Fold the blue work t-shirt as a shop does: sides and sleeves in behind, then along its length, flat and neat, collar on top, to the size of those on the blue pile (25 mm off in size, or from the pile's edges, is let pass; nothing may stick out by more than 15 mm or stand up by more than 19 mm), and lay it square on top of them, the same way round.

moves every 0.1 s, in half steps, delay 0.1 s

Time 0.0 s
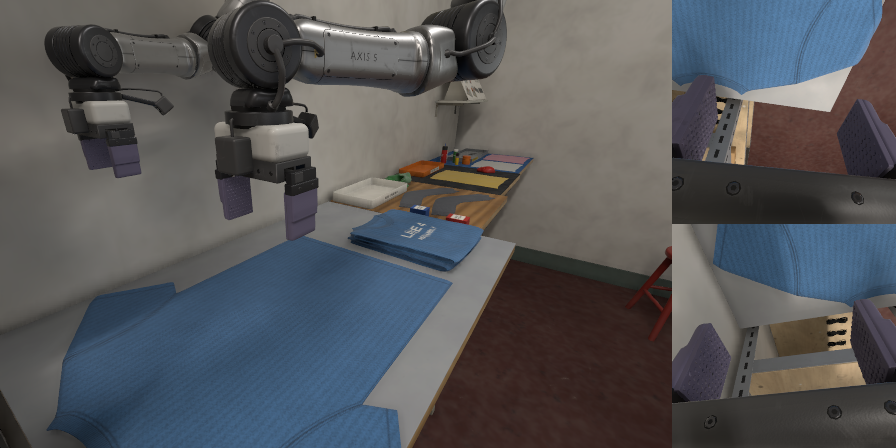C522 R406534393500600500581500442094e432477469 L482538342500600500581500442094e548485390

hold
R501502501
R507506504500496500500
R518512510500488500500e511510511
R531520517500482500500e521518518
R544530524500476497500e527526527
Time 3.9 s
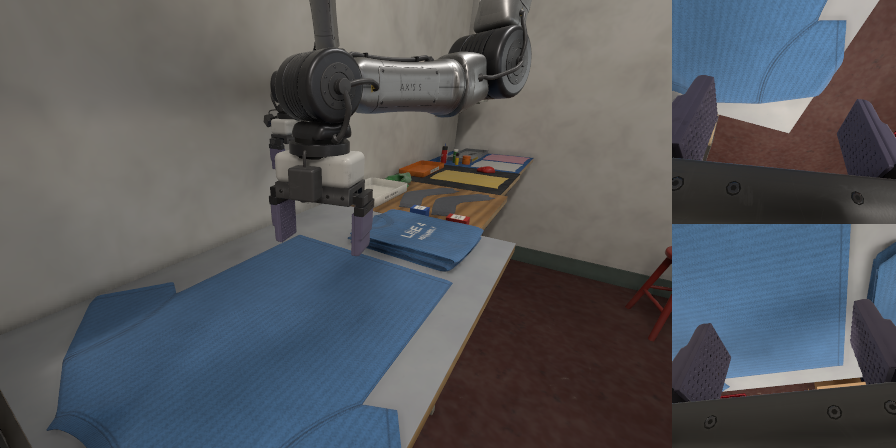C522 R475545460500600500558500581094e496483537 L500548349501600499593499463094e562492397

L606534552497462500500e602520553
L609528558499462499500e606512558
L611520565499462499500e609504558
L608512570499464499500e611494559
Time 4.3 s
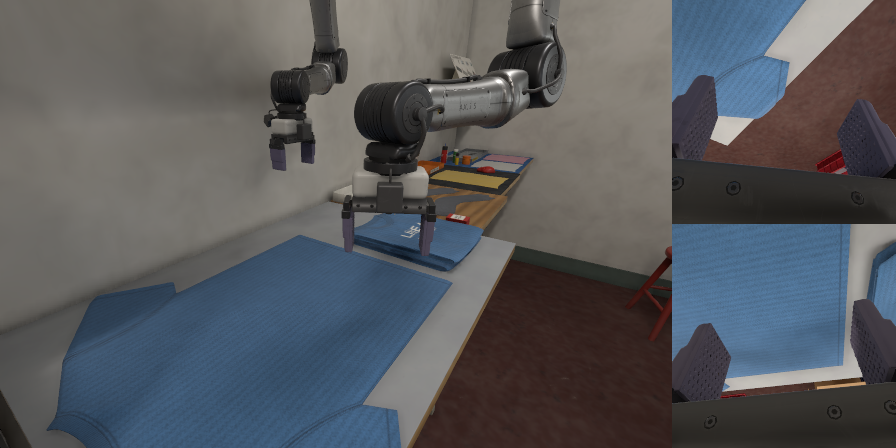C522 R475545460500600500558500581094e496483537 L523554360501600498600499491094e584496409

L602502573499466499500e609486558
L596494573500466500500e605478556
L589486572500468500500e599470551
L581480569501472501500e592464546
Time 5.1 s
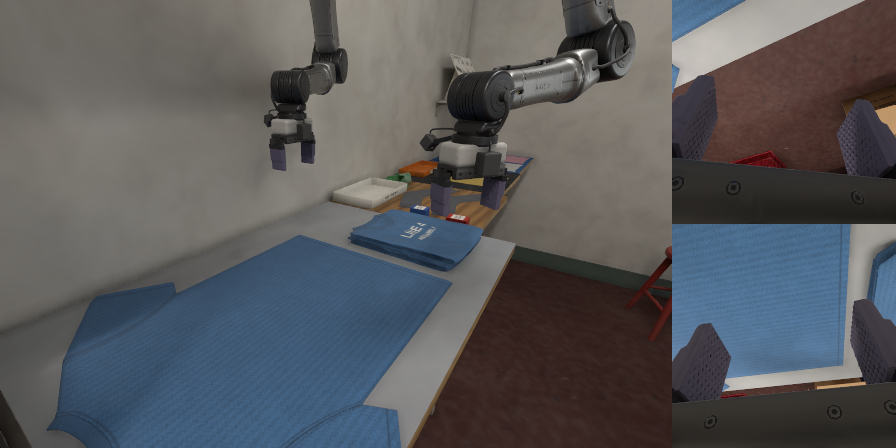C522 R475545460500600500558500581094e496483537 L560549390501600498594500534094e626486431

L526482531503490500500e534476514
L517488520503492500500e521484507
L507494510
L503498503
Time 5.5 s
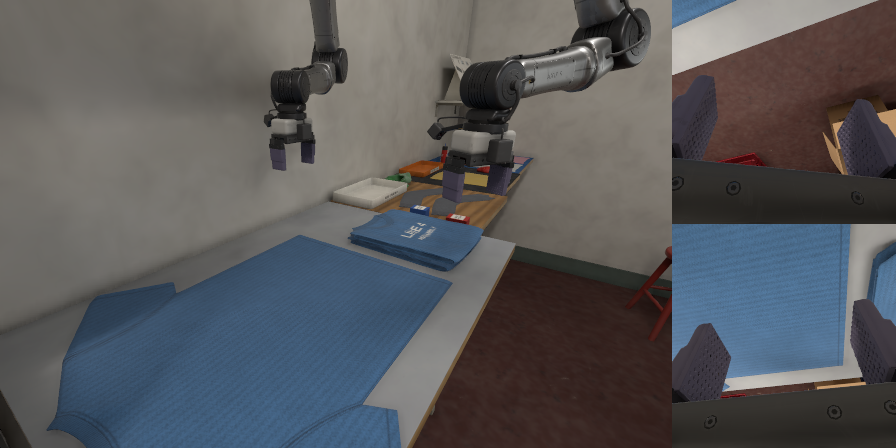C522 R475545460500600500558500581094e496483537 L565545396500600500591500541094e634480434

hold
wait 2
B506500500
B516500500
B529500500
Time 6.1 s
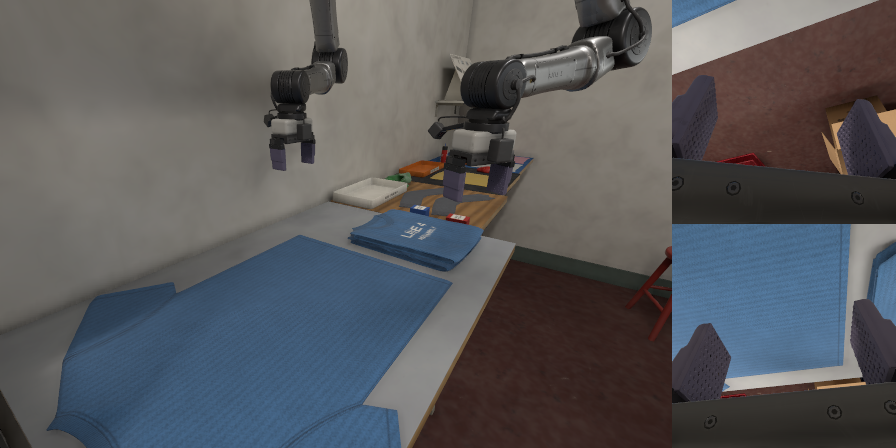C522 R475545460500600500558500581094e496483537 L565545396500600500591500541094e634480434

R497498497 B540500500
B550500500
B557500500
B561500500
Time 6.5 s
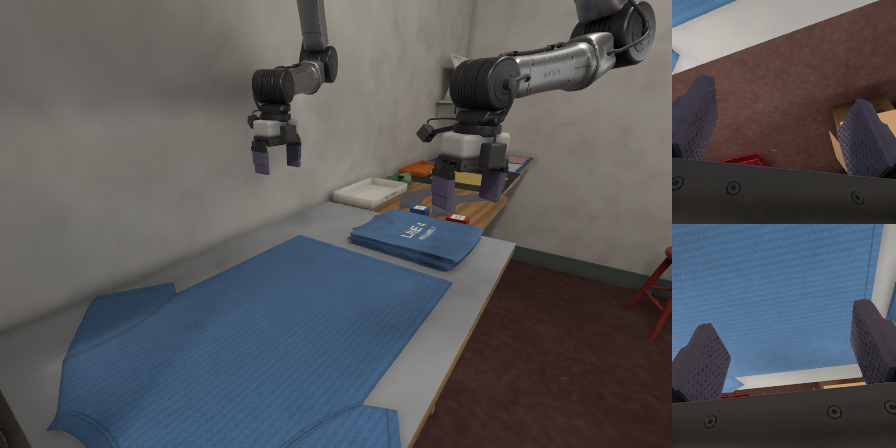C522 R466545447500600500558500581094e486483524 L555545383500600500591500541094e624480420

B564500500
B564500500
B561500500
B556500500
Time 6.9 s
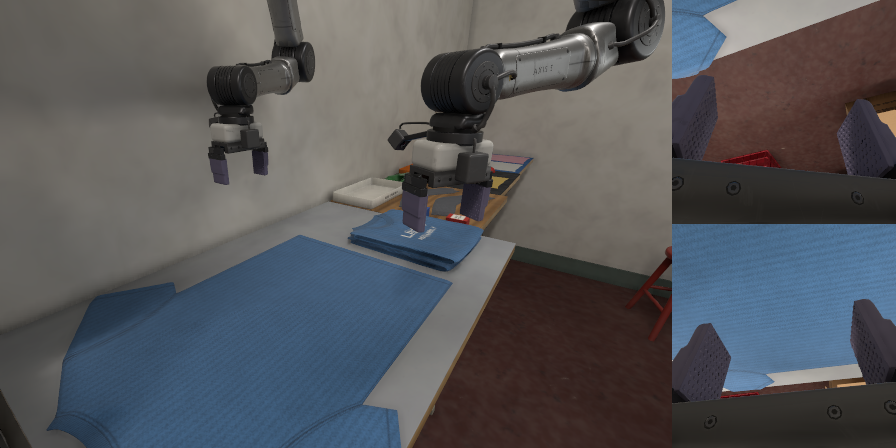C522 R449545424500600500558500581094e470483501 L539545360500600500591500541094e608480398

B549500500
B539501500
B528501500
B516499500
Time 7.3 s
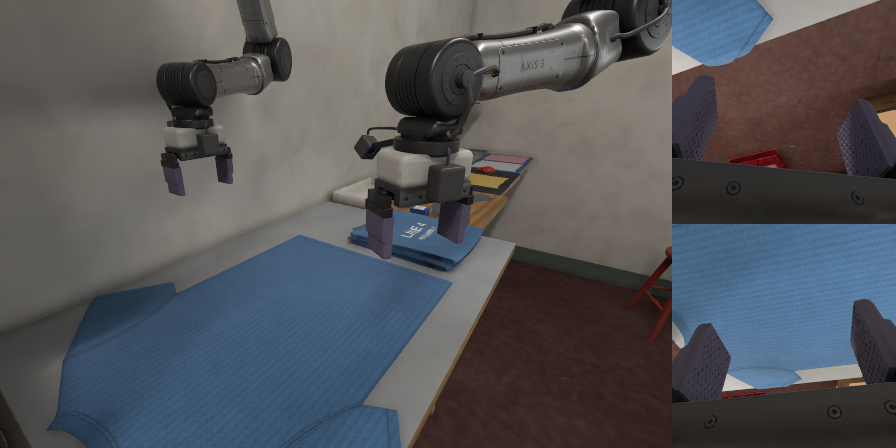C522 R436545406500600500558500581094e458483483 L526545342500600500591500541094e596480380

B505499499
B500501495
B499501489
B500500482
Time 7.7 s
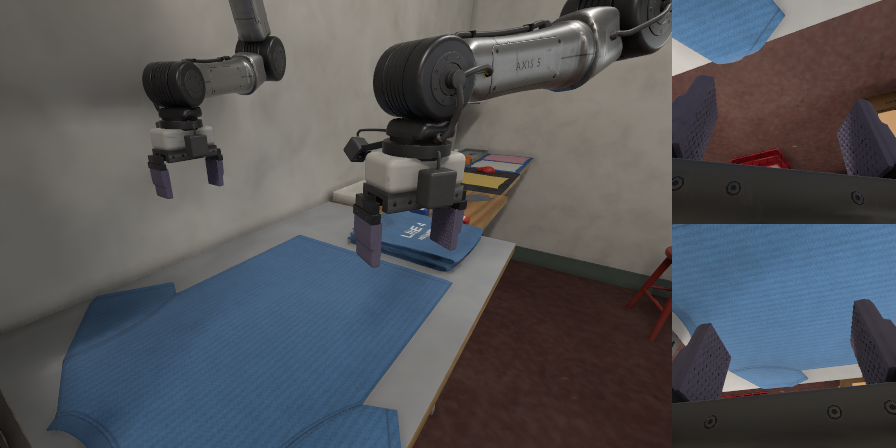C522 R434545403500600500559500581094e456483480 L524545339500600500591500541094e593480376

B500499475
B500500468
B500501461
B501500456
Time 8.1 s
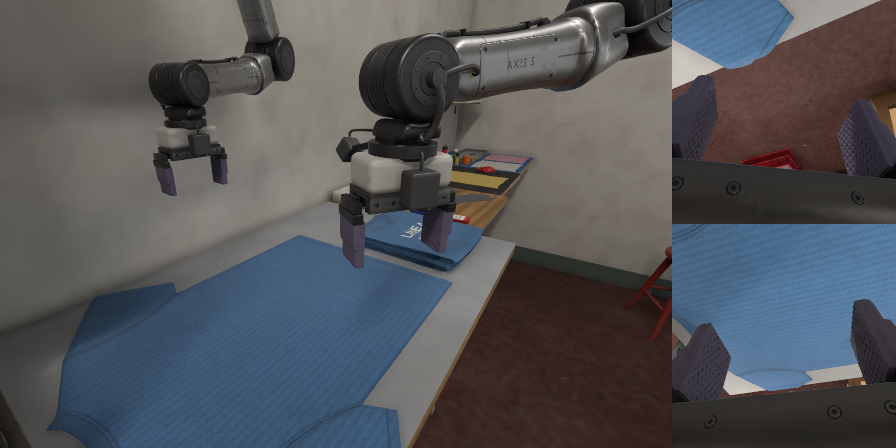C522 R434545408500600500565500576094e461483483 L518545337500600500594500534094e591480370

B501499450
B500500445
B500501440
B500500435
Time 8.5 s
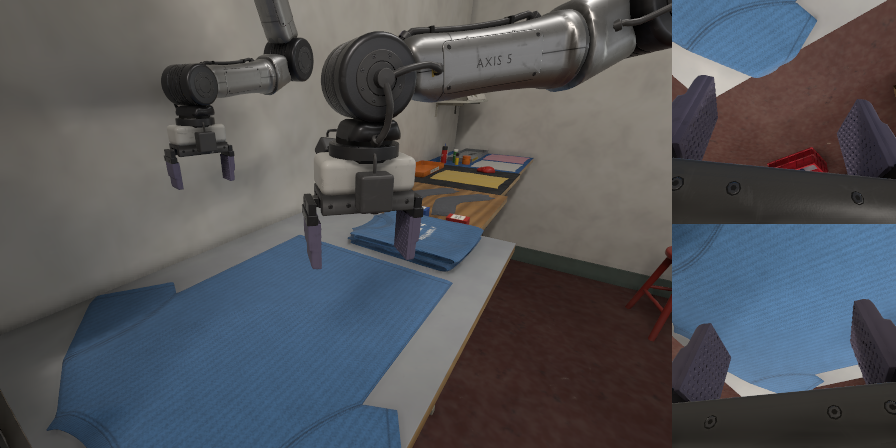C522 R435545418500600500575500566094e473483488 L508545335500600500598500520094e584480356

B500499430
B500500427
B500500425
B500500422
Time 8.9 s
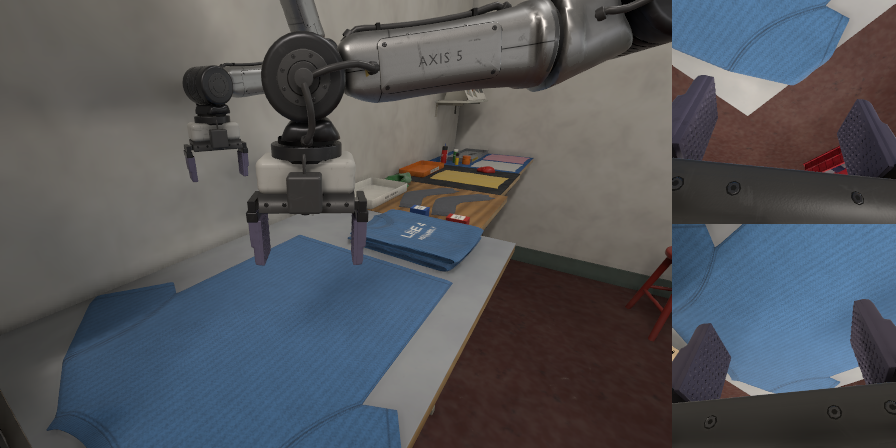C522 R439545431500600500587500549094e491483492 L493545335500600500600500499094e572480340

B500500418
B500500417
B500500417
B500500416
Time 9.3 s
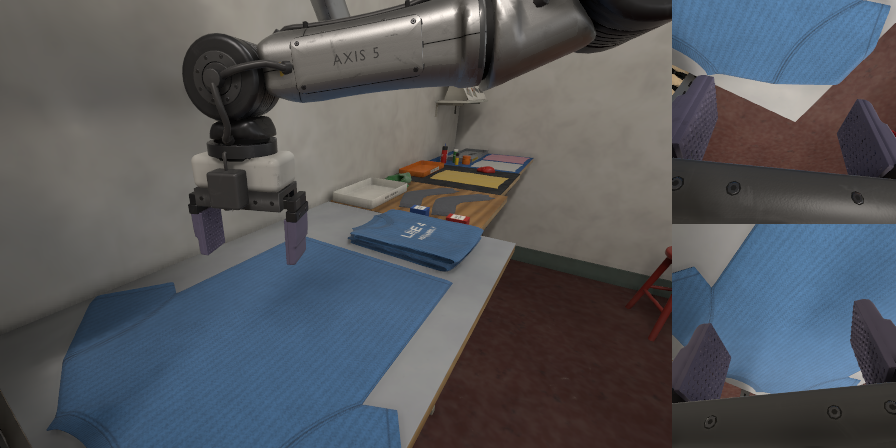C522 R447545444500600500597500526094e512483491 L476545338500600500597500475094e554480324

B500500416
B500500417
B500500418
B500500419
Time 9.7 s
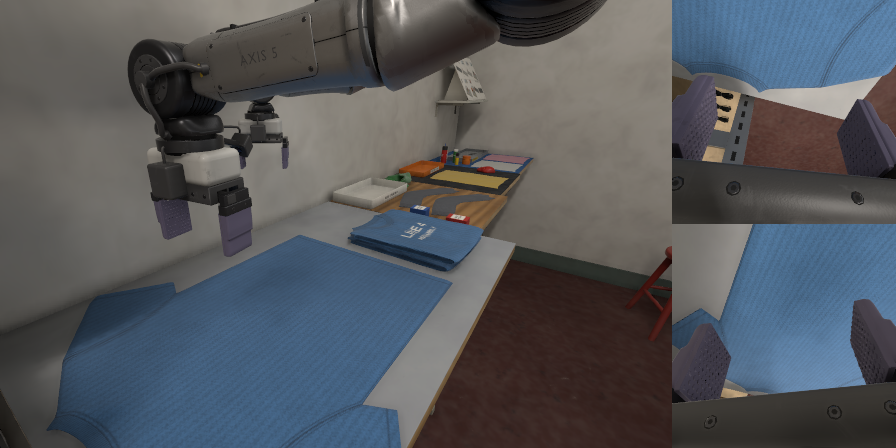C522 R459545456500600500600500501094e534483485 L460545346500600500587500451094e532480313

B500500421
B500500425
B500500428
B500500432
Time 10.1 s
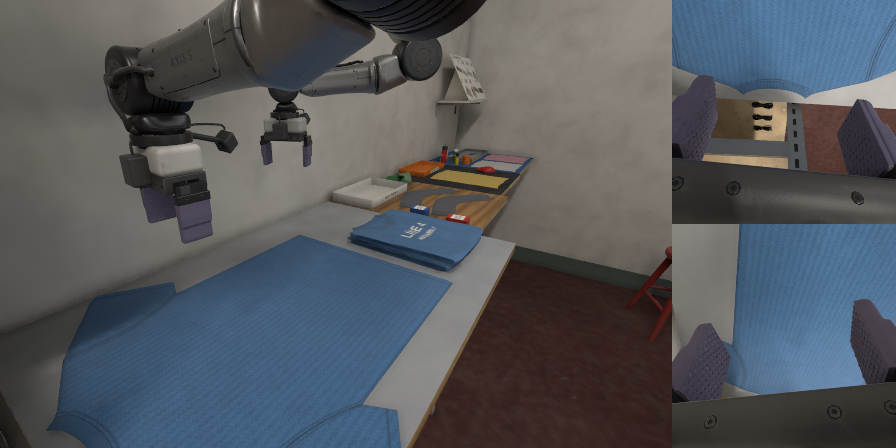C522 R472545465500600500597500477094e552483475 L447545357500600500573500432094e509480308

B500500436
B500500441
B500500446
B500500452
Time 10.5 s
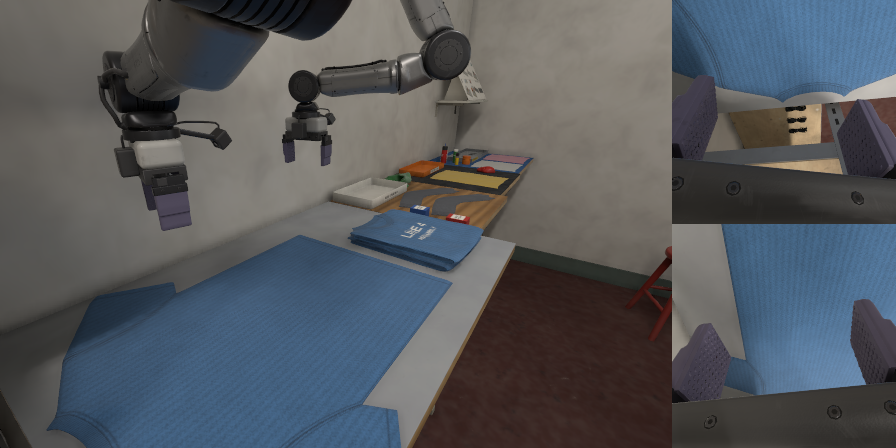C522 R484545469500600500591500458094e564483463 L439545369500600500558500419094e490480308

B500500457
B500500463
B500500469
B500500476
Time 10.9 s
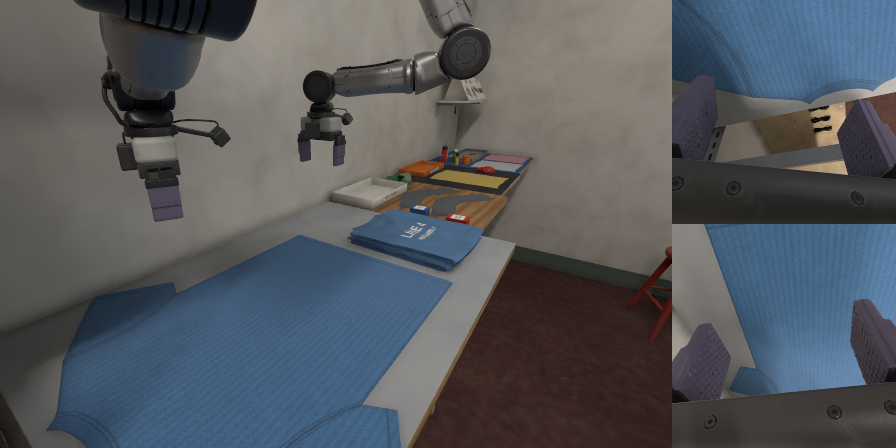C522 R493545470500600500585500447094e571483454 L434545377500600500547500412094e477480310

B500500483
B500500490
hold
hold
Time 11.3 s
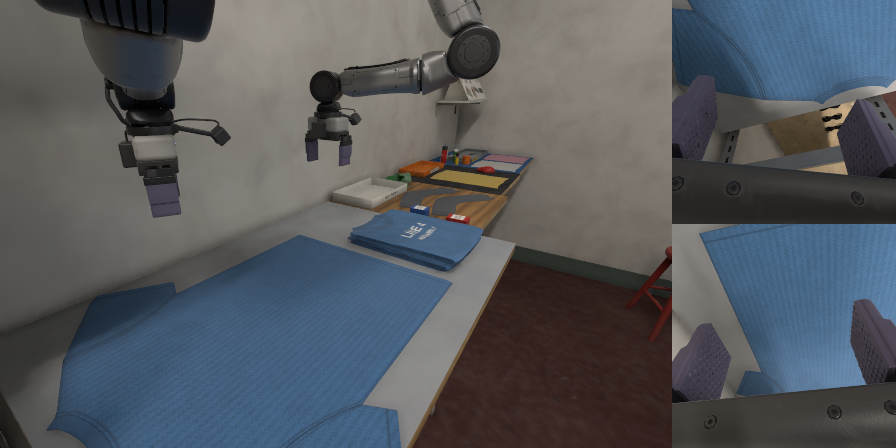C522 R496545470500600500581500442094e574483450 L433545381500600500542500409094e471480311

hold
R500504500 L500504500
R500518500e500518500 L500518500e500518500
R500534500e500536500 L500534500e500536500
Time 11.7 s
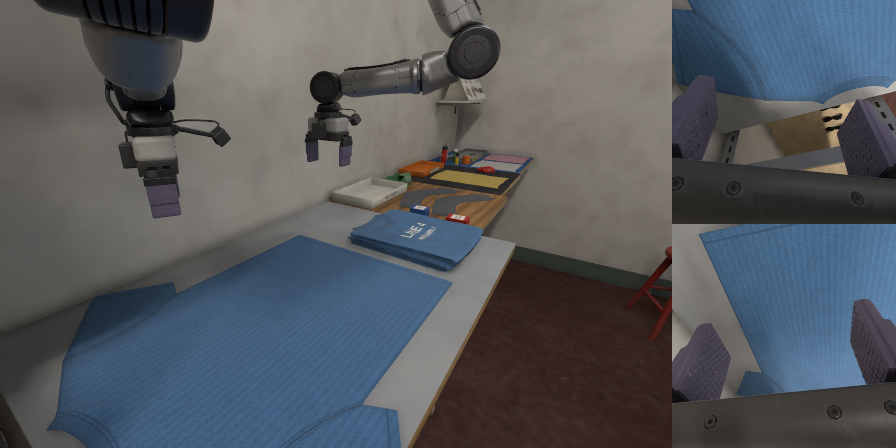C522 R496546470500600500581500442094e574483450 L433546381500600500542500409094e471480311

R500546500e500544500 L500546500e500546500
R500552500e499544501 L500552500e500544503
R500550500e499542501 L500550500e500544503
R500542500e500542500 L500542500e500542500
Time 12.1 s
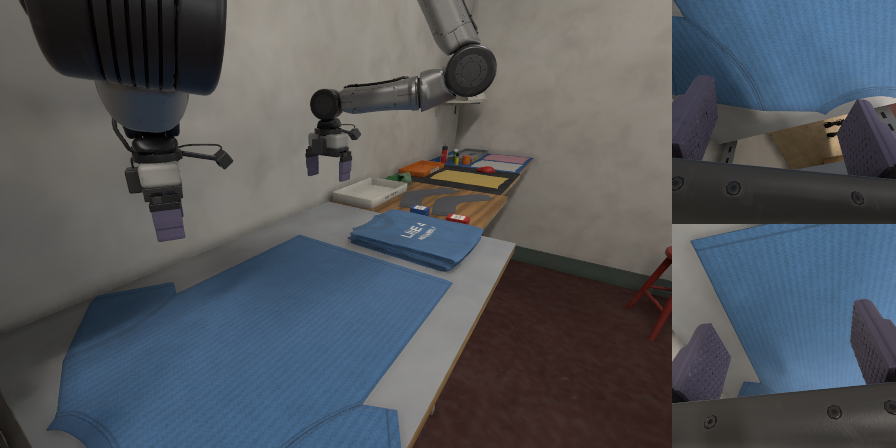C522 R496557470500600500581500442094e574491450 L433557381500600500542500409094e471489312

R500540500e501542499 L500540500e500542500
R500538500e501542499 L500538500e500542500
R500532500e503540500 L500532500e500540497
R500518500e503528500 L500516500e500526497
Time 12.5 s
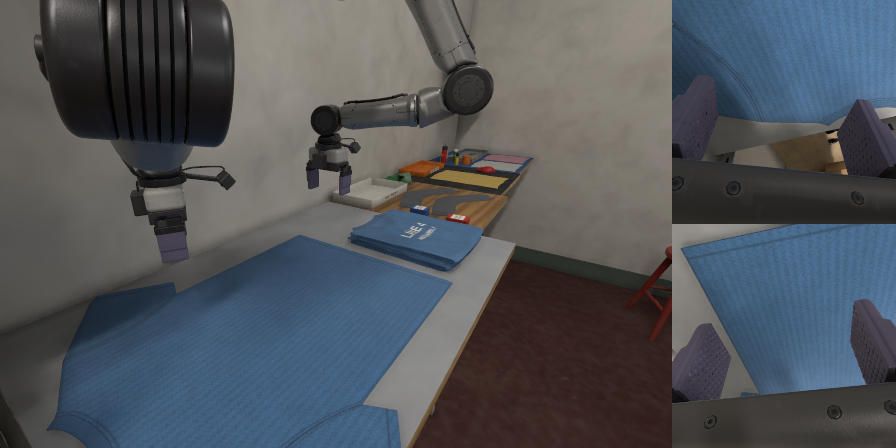C522 R496565470500600500581500442094e574501450 L433565381500600500542500409094e471498312

L500504500
hold
R500500500
hold
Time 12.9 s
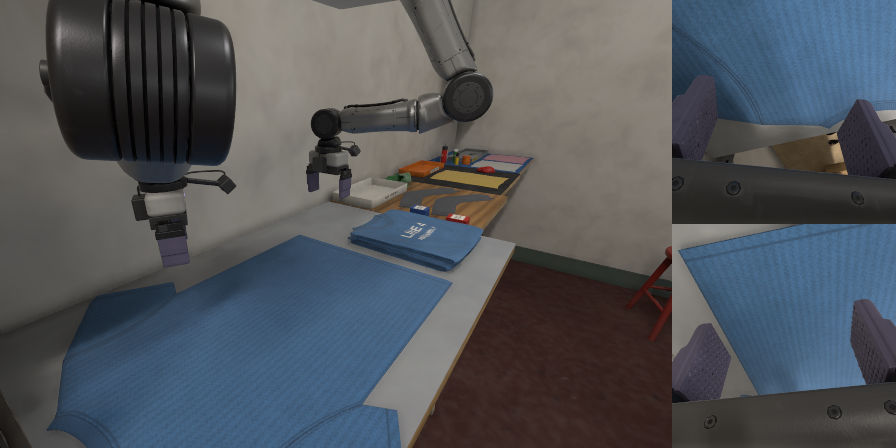C522 R496566470500600500581500442094e574504450 L433566381500600500542500409094e471501311

R500500500500500500492 L500502500500500500492
R490506507 L483506511
R477516517500500500481 L458514528500502500481
R465524527 L437522544
R462526530500500500477 L431528550500502500480
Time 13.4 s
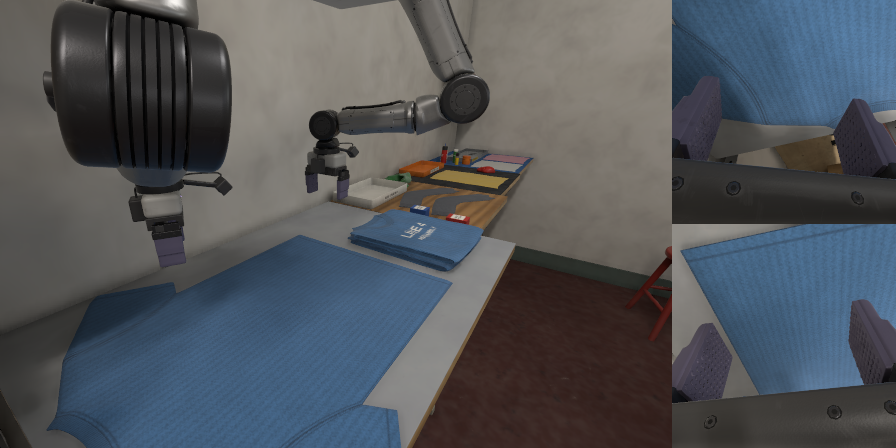C522 R494568472500600500581500442087e571506451 L429568384500600500541500409083e468504315

R462530530 L429532551500502500500
R459534533500500500485 L425534553500502500487
R459538533 L427536551500502500500e438524562
R461540531501500501490 L428540550500504500491
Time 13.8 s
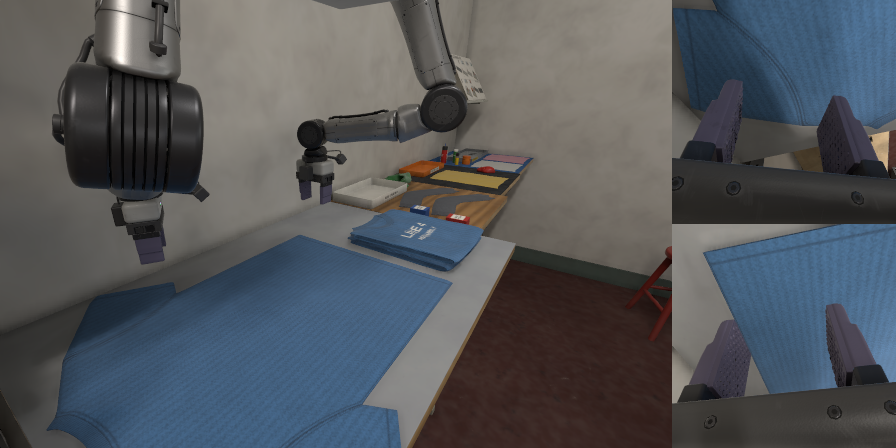C522 R486575479500600500581499442055e562511456 L413575394500600500540500408054e457511328

R465540527e455516511 L434542544
R468542524500500500494 L442542541501502501494
R472542520 L451540536
R479542518500500500496 L456542530500502500496
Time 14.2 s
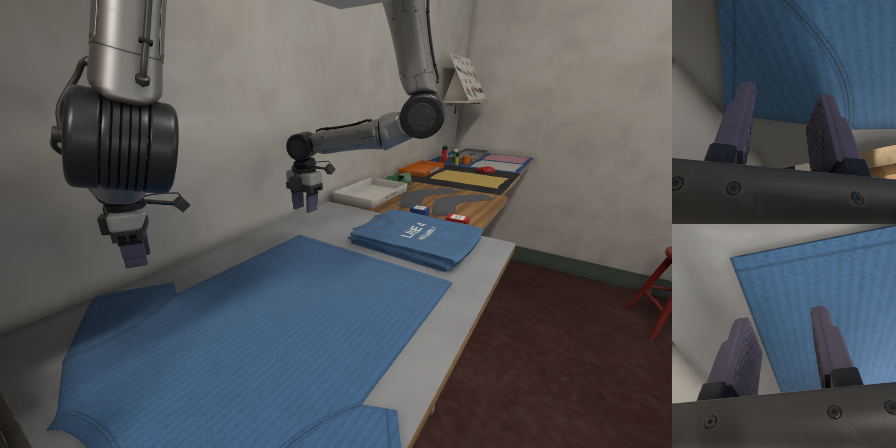C522 R478584485500600500581500442039e552514460 L399584405500600500538500408039e445515342

R482542516 L465542524
R486540511 L473540518
R490536507 L482538513
R493536504 L487536510
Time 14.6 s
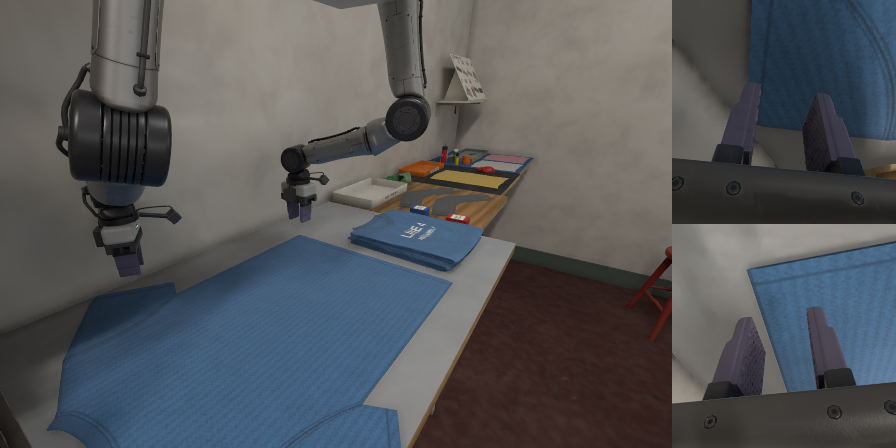C522 R474593488500600500581500442035e545516463 L390593410501600500537500407035e438515352

R496532504 L492530506
R499526501 L496526501
R500516500 L500516500
hold
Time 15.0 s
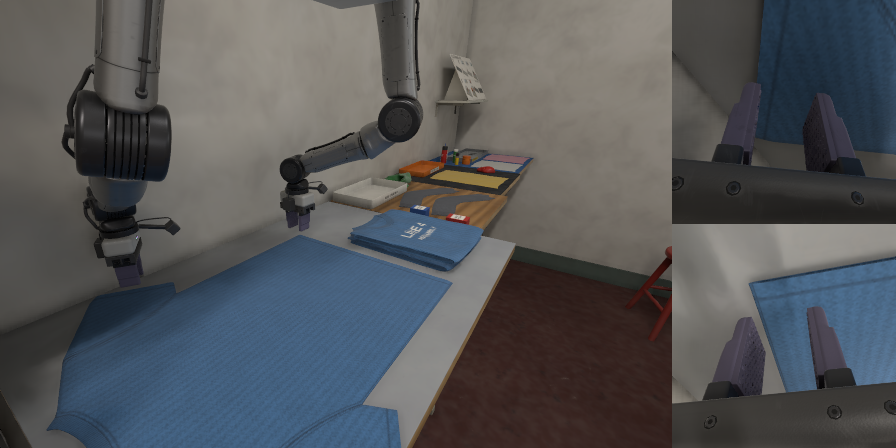C522 R472600489500600500581500442035e541517464 L388600412500600500537500407035e436515357

L500500500
hold
hold
R500510500 L500510500
R501522499 L500522497
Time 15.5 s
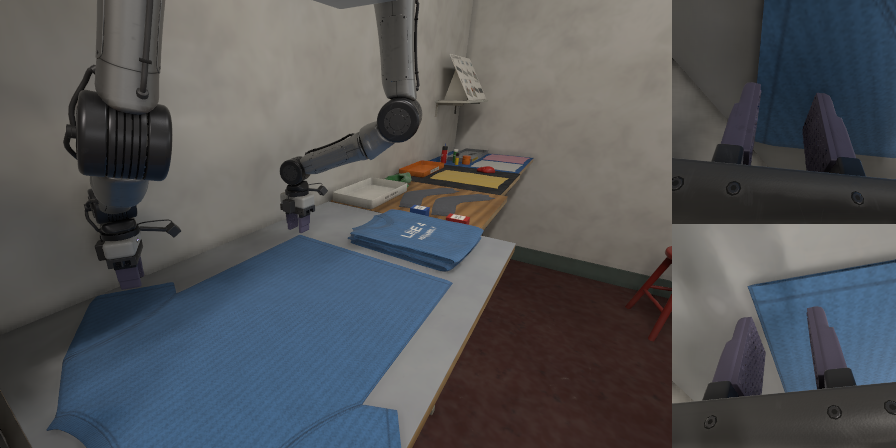C522 R473601489500600500581500442035e541517464 L388601412500600500537500407035e436515358

R501526499 L501526499
R500522500 L501522499
R500518500 L500520500
R500518500 L499518499
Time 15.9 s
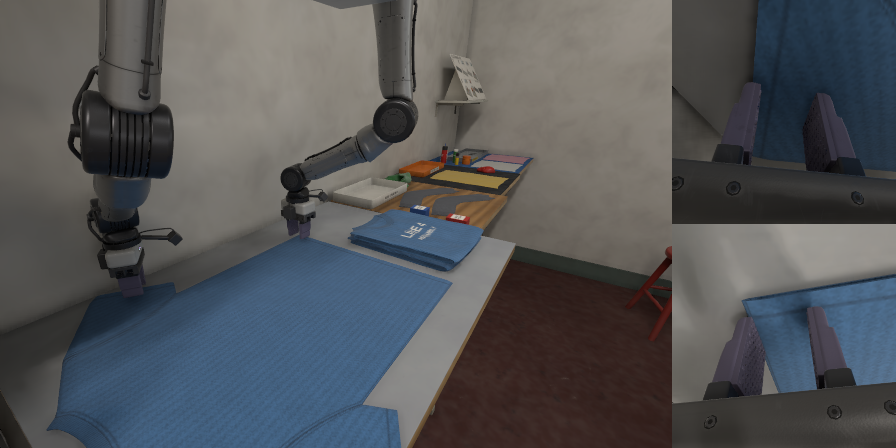C522 R473606489500600500581500442035e538517465 L389606411500600500537500407035e435515361

R501516499 L501514499
R500510500 L501510499
R500506500500500500497 L500508500499500501497
R500506500 L500506500500500500508
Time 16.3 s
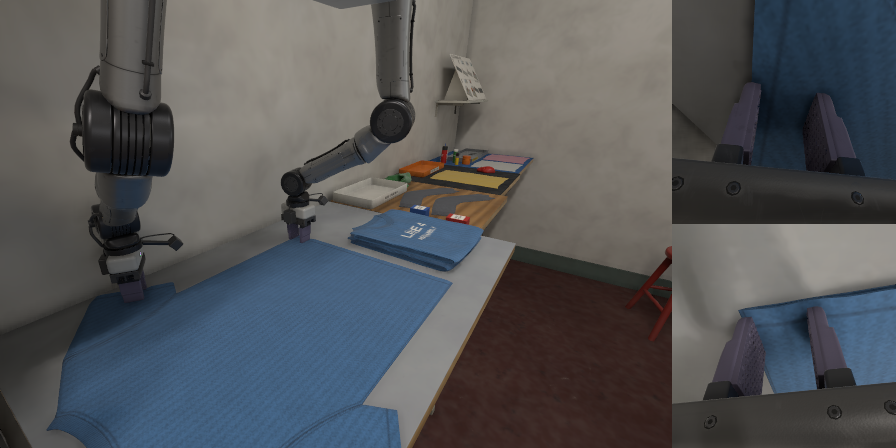C522 R473609489500600500581500442035e537517465 L389609411500600500537500407035e434515363

L501506499500500500500
hold
hold
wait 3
R501504499501500501495 L503506497500500500494
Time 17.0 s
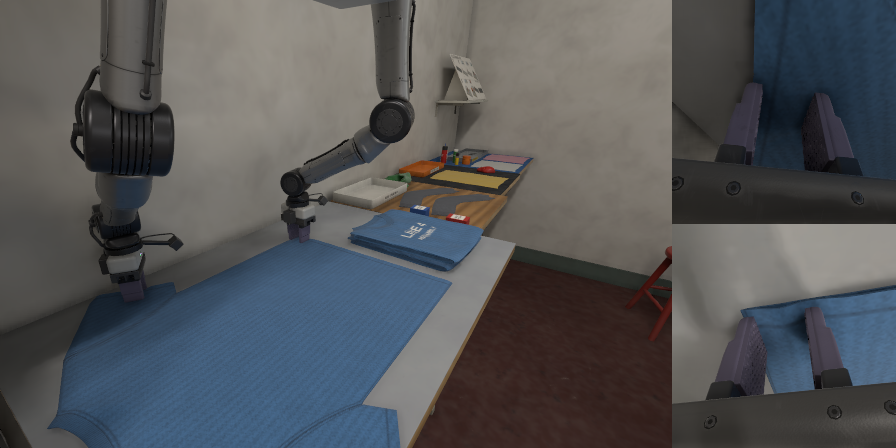C522 R473609489501600500581499442032e536517465 L388609411500600500537500407033e434515363

hold
hold
hold
hold
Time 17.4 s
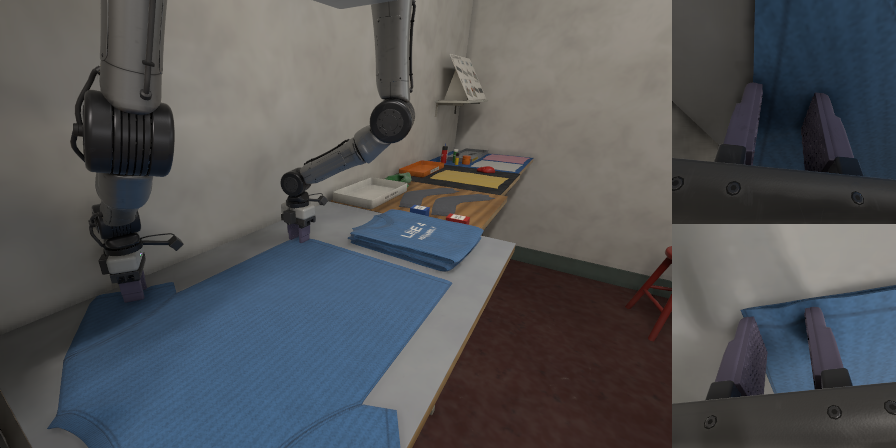C522 R473609489500600500581500442031e536517465 L388609411500600500537500407030e434515363

hold
R503504500500500500493 L501506496499500499494
R504504499 L503506494
R504506499500500500495 L504506493500500500494
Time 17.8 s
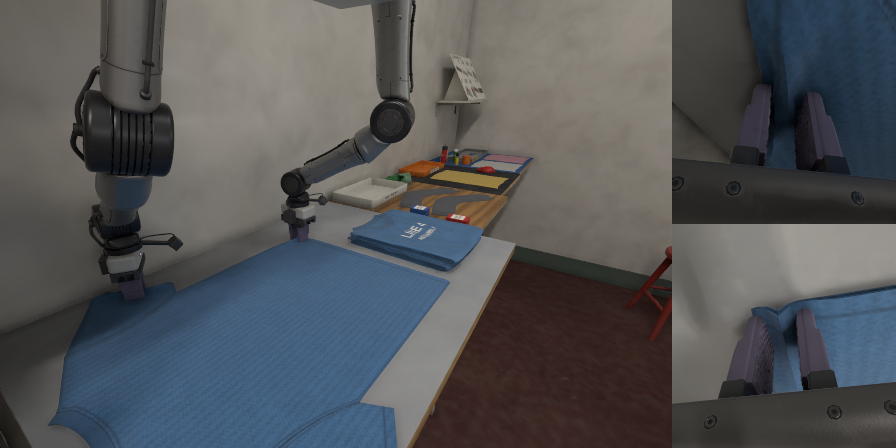C522 R473609489500600500581500442021e536517465 L388609411500600500537500407022e434515363

R507506496 L504506490
R507504496500500500494 L504506490499500499494
R508504494 L506506489
R507506496500500500497 L507506490499500499497
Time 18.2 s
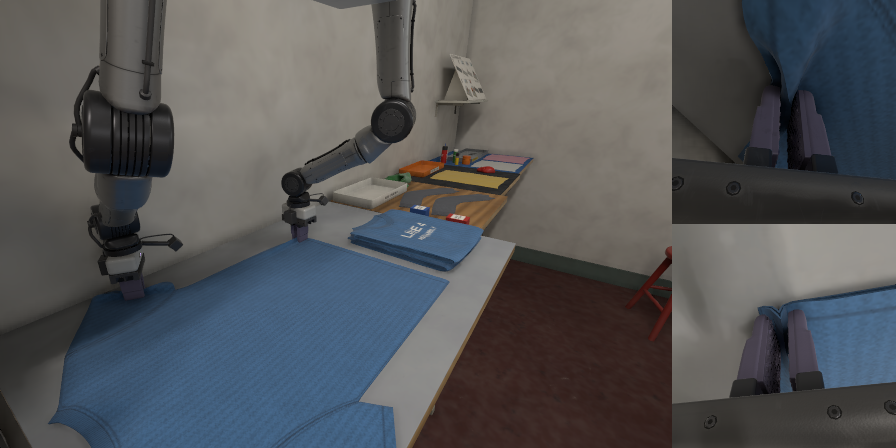C522 R473609488500600500581500442010e537517465 L389609410500600500537500407010e435515362

R508506494 L507506490
R508504494500500500495 L507506490
R511506494 L506506489
R510506493 L507506487
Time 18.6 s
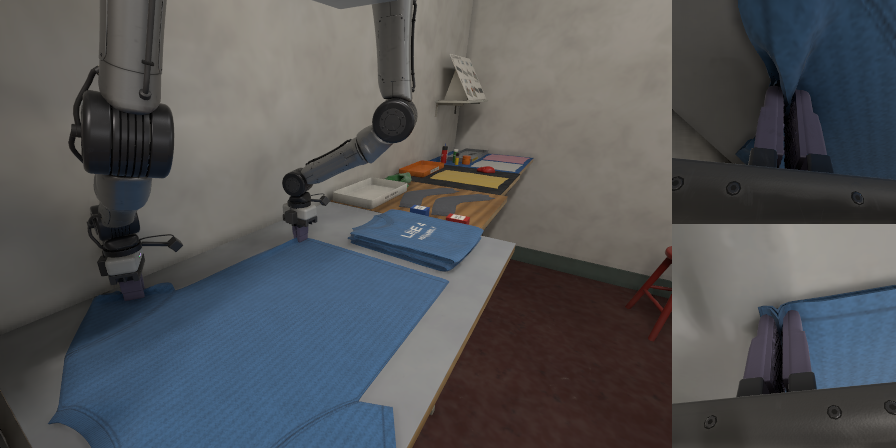C522 R474609488500600500581500442004e538517464 L389609409500600500537500407006e435515361

R510504493 L507506490
R510506493 L507506490
hold
hold
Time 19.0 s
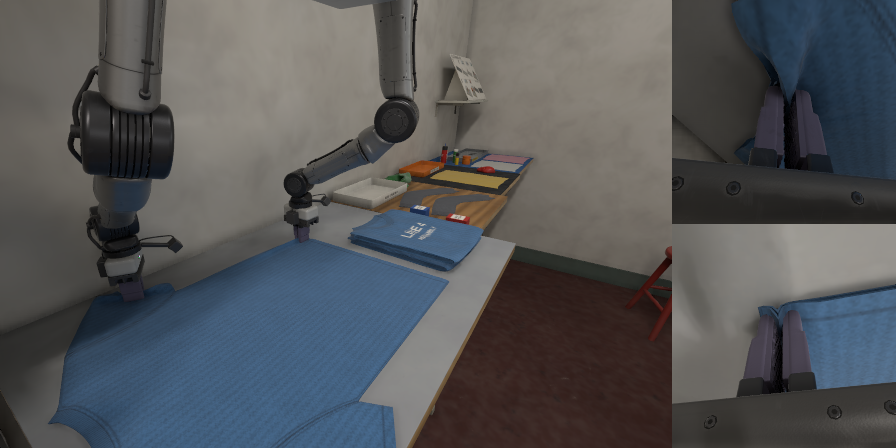C522 R475609487500600500581500442004e539517464 L390609408500600500537500407006e436516360

hold
Le493498496
Le484496490
Le480494489
Le480494489
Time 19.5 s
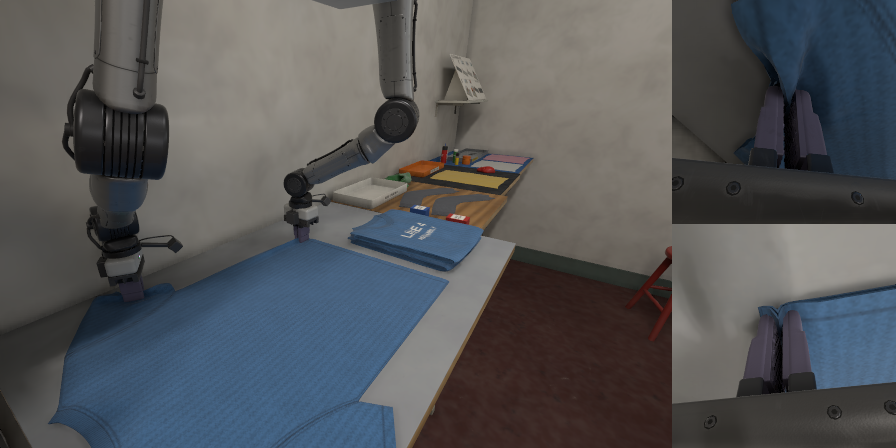C522 R475609487500600500581500442004e539517464 L390609408500600500537500407006e434515359

R507500496 L508496491499498501500
R508496494e507500490 L511482489497498503500
R508492494e508498489 L514470489497496503495
R504486496 L508462491499494504500
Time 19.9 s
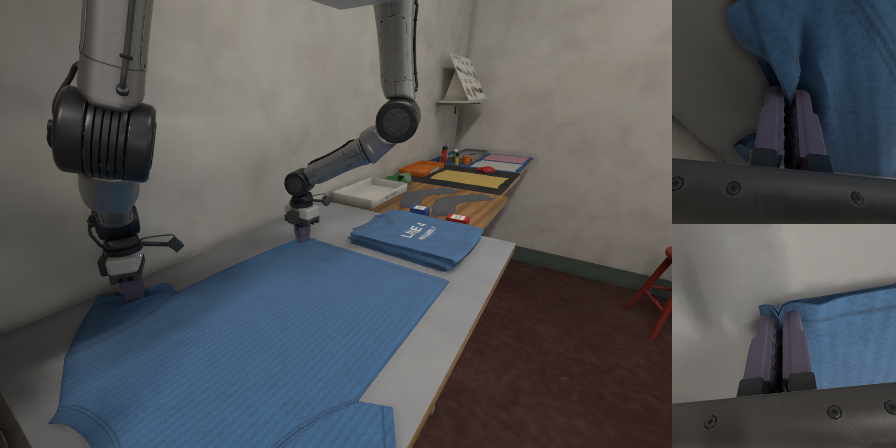C522 R476608486500600500581500442004e540517463 L391607407499600499538500407006e433515354

R506484497 L513460490499492504500
R507484496 L520460489499492504500e517496460
R508482494 L523456483497490506500
R510482493 L524454482497490506500
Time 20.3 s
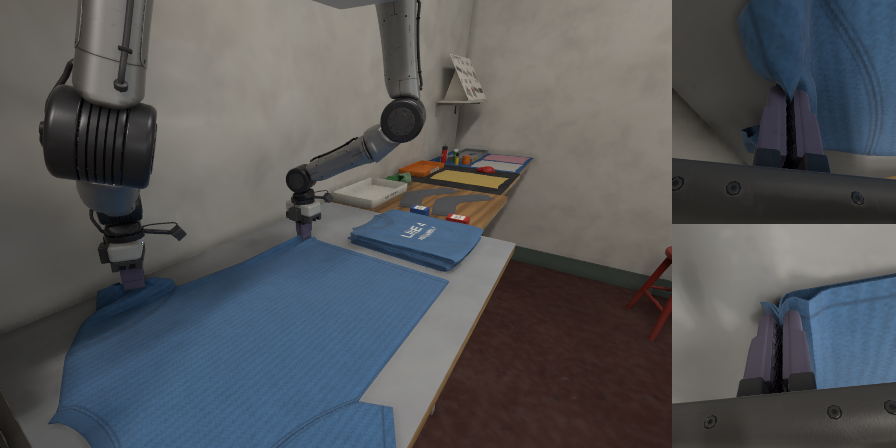C522 R477605486500600500581500442004e543517462 L394598405496600498543500410003e437514346

R511482491 L528456480497488503500
R511482491 L532456479497484503500
R513482490 L534456474497482506500
R516482490500500503500 L538458473497482506500
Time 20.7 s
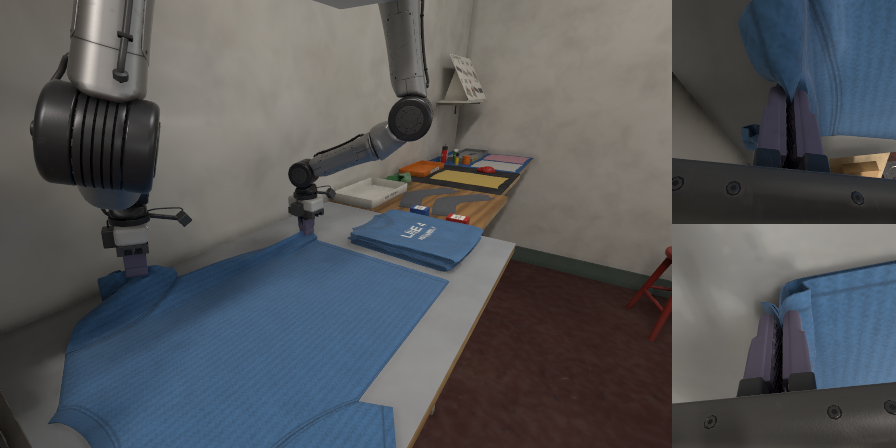C522 R480601484500600500581500442004e547516460 L400588401493600495551500414003e443513338

R518484490503500506500 L542460469500480506500
R517486489504500507500 L547464467503480506500
R518486484507500510500 L548472466504478507500e554484457
R520488486510500513500 L549476464506476511500e558480456
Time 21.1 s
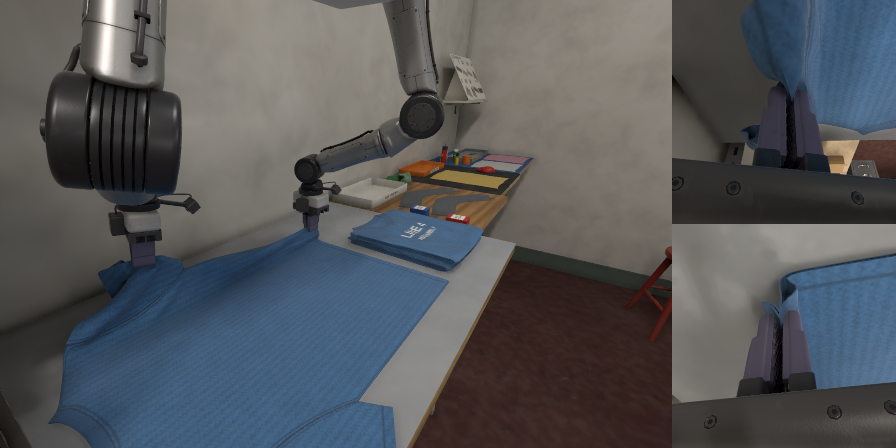C522 R483597482497600502581503442004e553514458 L409579394489599494563503422003e454511329

R520492486511500514500 L552482462509476511500
R520494486511500517500 L555488462510476513500
R520494486513500518500 L552494462510474513500
R523498486514500520500 L554502463511474514500
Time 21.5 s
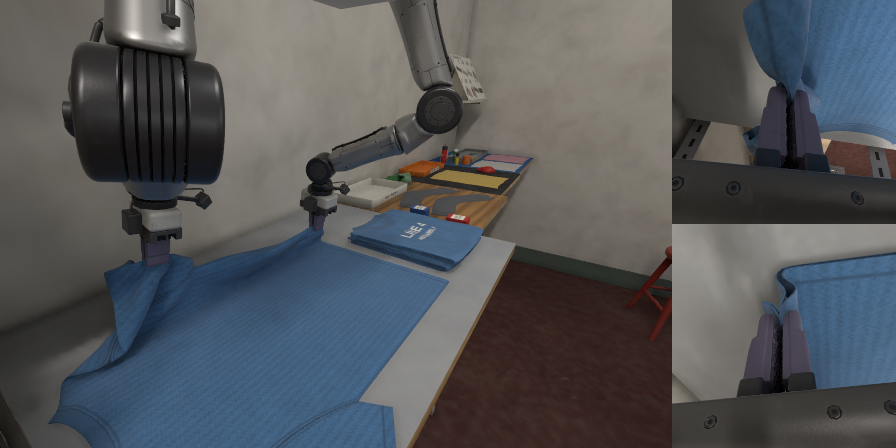C522 R487595478487599509580516443004e562510453 L420575386481598498575513435003e468506319

R520502486516500521500 L554508463513476516500
R520504486516500521500 L554514463513478516500e576464480
R520506486514500523500 L549520464511478517500e571466488
R517508486514500523500 L547526467511478517500
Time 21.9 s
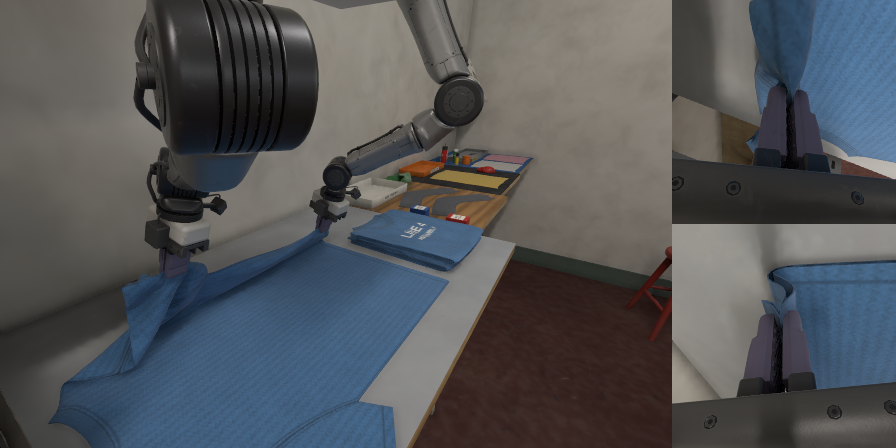C522 R492595475472594520577534446004e569506446 L432576378471596502584526452003e486499314

R517510489516500521500 L545532469513480516500
R516512490514500520500 L541536470511482514500
R514514489513500518500 L537540472509484514500
R513514490511502514500 L534542477509486514500e548490534
